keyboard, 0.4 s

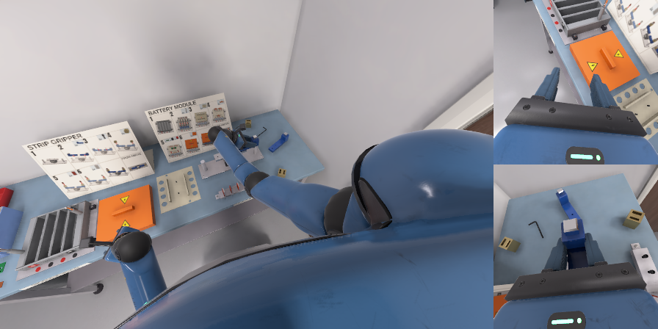R 28 677 594, 75 59 31, 39 0 -92, 36. L -457 628 91, -73 67 14, 19 0 98, 59. Base. Camera 809, 0 83 55, 100 0 0

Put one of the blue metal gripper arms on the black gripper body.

R> d7 f1 w11 x36
